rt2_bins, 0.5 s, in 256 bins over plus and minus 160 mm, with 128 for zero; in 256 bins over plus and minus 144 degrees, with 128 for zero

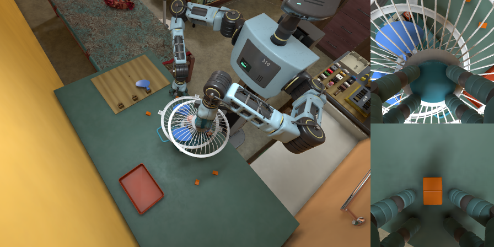R 335 -252 14, 0 0 -100, 63 -78 0, 33, tips 18 -25 131, 19 25 131, -19 20 130, -19 -22 131. L 474 67 339, 0 0 -100, 71 71 0, 27, tips 19 22 130, 19 -21 131, -19 -21 130, -19 23 130. Base. Camera 781 246 971, -34 -29 -89, -80 59 11

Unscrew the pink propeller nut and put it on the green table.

0 130 132 174 128 128 126 255 128 138 125 128 112 123 128 113 123 128 145 123 143 220 128 128 128 128 228 128 128 128 128 128 128 128 128 128 128 128 128 128 128 128
